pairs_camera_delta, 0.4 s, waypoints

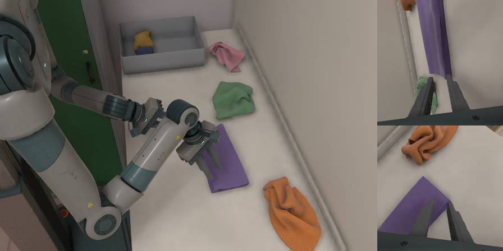R 78 142 1142, 37 66 65, -65 68 -33, 33. L -26 3 1300, 80 24 55, -55 66 51, 30. Base. Camera 1029, -1 -68 -73

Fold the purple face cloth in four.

R: position x=+24 y=-7 z=+8 rotation rx=-13.0 ry=-19.5 rz=-10.4 | L: position x=+0 y=+0 z=+0 rotation rx=+0.0 ry=+0.1 rz=-0.1 | base forward=+0 left=+0 turn_left=+0.0
